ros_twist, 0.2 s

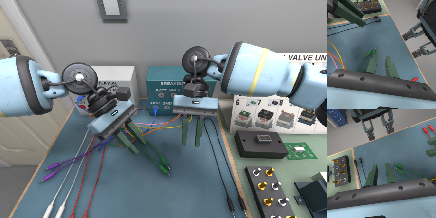R 426 -74 149, -66 8 -75, 13 99 0, 23. L 415 69 149, -36 -57 -74, -84 54 -1, 23. Base. Head 0 46. Camera 194 0 514, 70 0 -72, 0 -100 0

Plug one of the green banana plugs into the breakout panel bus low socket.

right_twist: {linear: {x: 0.044, y: 0.012, z: -0.092}, angular: {x: 0.00, y: 0.03, z: 1.32}}
right_gripper: {position: 0.023}
left_twist: {linear: {x: 0.000, y: 0.000, z: 0.000}, angular: {x: 0.00, y: 0.00, z: 0.00}}
left_gripper: {position: 0.023}
cmd_vel: {linear: {x: 0.000, y: 0.000}, angular: {z: 0.00}}
head: {pan: 0.00, tilt: 0.00}
